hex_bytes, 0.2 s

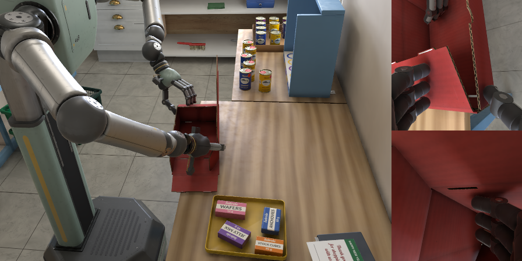R 14 804 1025, 48 58 66, -87 20 46, 50, tips 0 -38 145, 23 26 143, 0 30 146, -23 30 146. L -90 752 1215, 45 74 -51, -78 60 19, 64, tips 0 41 145, 23 -40 147, 0 -40 147, -23 -40 147. Base. Camera 1642, -3 58 81, 100 5 0

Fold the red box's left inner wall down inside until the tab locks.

8057FB801800800800A3780080080080080080080080080080080080086F81384466C7B1A6C81A800800800800800800800800800800800800800800800
